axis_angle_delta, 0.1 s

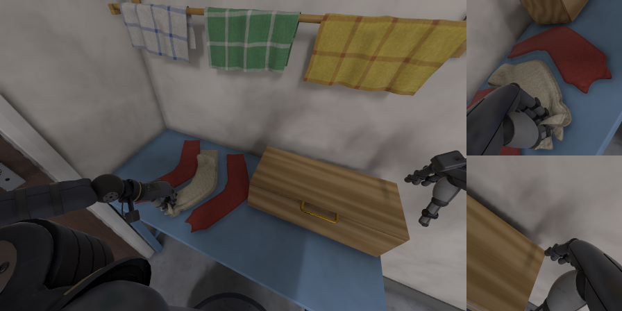R 499 -260 233, 0 0 -100, 100 0 0, 96, tips 15 -12 123, 21 106 124, 4 106 125, -13 107 122, -28 104 102. L 313 376 17, 1 -1 -100, -91 42 -1, 0, tips 14 -41 125, 21 -56 126, 4 -54 125, -13 -48 122, -28 -50 109. Base. Head 25 45. Camera 123 33 589, 64 30 -71, 42 -91 0

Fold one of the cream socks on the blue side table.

right position: 0.1 0.1 0.0
left position: -0.1 0.2 -0.4; rotation: 0.37 0.93 0.06 0.4; thumb: 0.6 -3.8 -2.1; index: -0.2 2.1 -1.0; middle: 0.1 1.1 -0.5; ring: 0.0 0.0 0.0; little: 0.0 0.0 0.0
base: 0.0 0.0 0.0
